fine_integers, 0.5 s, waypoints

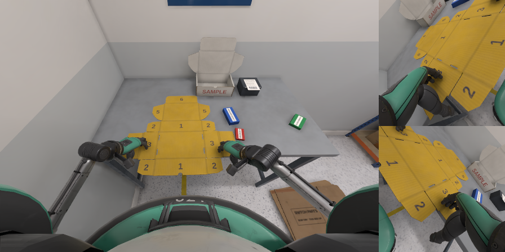R 312 -170 870, -4 -3 -100, 90 42 -5, 84, tips 15 -2 124, 21 96 125, 3 97 125, -12 96 122, -27 95 107. L 329 233 871, -5 4 -100, -91 41 7, 89, tips 15 2 125, 21 -95 125, 3 -108 125, -12 -97 122, -27 -96 107. Base. Head 0 52. Camera 84 0 1418, 60 0 -80, 0 -100 0
31216,-17033,86993,-16720,-26323,753,8381,1491,-210,12445,2105,9601,12518,340,9741,12519,-1248,9628,12178,-2747,9504,10697,32931,23340,87050,16973,-26125,-971,8861,1533,213,12476,2059,-9485,12548,286,-10812,12476,-1245,-9687,12161,-2708,-9575,10664,0,0,0,-6,8990

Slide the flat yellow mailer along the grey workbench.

28494,-17298,86252,-16556,-26086,1194,7837,1503,-121,12445,2107,9584,12521,440,8641,12619,-1245,9644,12177,-2737,9734,10582,31733,22992,86401,16712,-25939,-1339,7394,1530,250,12487,2059,-9597,12546,554,-9231,12650,-1249,-9668,12163,-2712,-9697,10626,-7,5,0,-24,8988
